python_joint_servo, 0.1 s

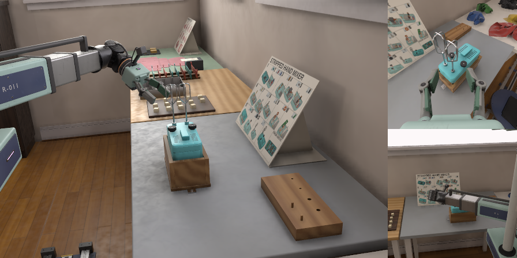R joints -57 89 86 86 -58 -99 97, 537 393 224, 61 -59 -53, -70 -72 0, 60. Torso joints 686. Base. Camera 493 -791 562, 12 93 -36, 99 -14 -5
arm.servo_j([-0.987, 1.551, 0.086, 0.086, -1.005, -1.722, 1.686])
arm.gripper.move(0.060)
torso.move(0.686)
base.move(0.000, 0.000, 0.000)

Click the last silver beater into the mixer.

arm.servo_j([-1.052, 1.637, 0.091, 0.091, -1.015, -1.823, 1.647])
